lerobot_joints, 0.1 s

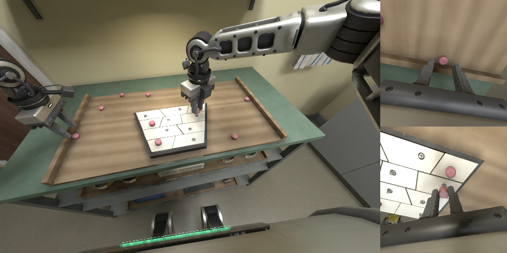R joints 103 23 -111 90 -77 75 29, 467 -79 881, 0 0 -100, 56 -83 0, 20. L joints 98 69 -105 97 -88 82 -59, 437 380 863, 0 0 -100, -100 -7 0, 40. Torso joints 347. Base. Head -7 51. Camera 115 -9 1215, 62 -8 -78, -12 -99 0
{"right_j1.pos": 103.4, "right_j2.pos": 22.9, "right_j3.pos": -110.5, "right_j4.pos": 90.1, "right_j5.pos": -77.0, "right_j6.pos": 75.2, "right_j7.pos": 28.9, "right_grip.pos": 18, "left_j1.pos": 97.8, "left_j2.pos": 68.8, "left_j3.pos": -105.4, "left_j4.pos": 96.6, "left_j5.pos": -88.0, "left_j6.pos": 81.6, "left_j7.pos": -58.8, "left_grip.pos": 36, "t1.pos": 347.3, "forward.pos": 0.0, "left.pos": 0.0, "turn_left.pos": 0.0, "pan.pos": -7.0, "tilt.pos": 51.0}

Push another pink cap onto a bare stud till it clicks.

{"right_j1.pos": 103.3, "right_j2.pos": 22.9, "right_j3.pos": -110.5, "right_j4.pos": 90.0, "right_j5.pos": -77.0, "right_j6.pos": 75.2, "right_j7.pos": 28.8, "right_grip.pos": 11, "left_j1.pos": 97.4, "left_j2.pos": 69.0, "left_j3.pos": -105.6, "left_j4.pos": 96.4, "left_j5.pos": -88.4, "left_j6.pos": 81.0, "left_j7.pos": -58.1, "left_grip.pos": 36, "t1.pos": 347.3, "forward.pos": 0.0, "left.pos": 0.0, "turn_left.pos": 0.0, "pan.pos": -6.9, "tilt.pos": 50.9}
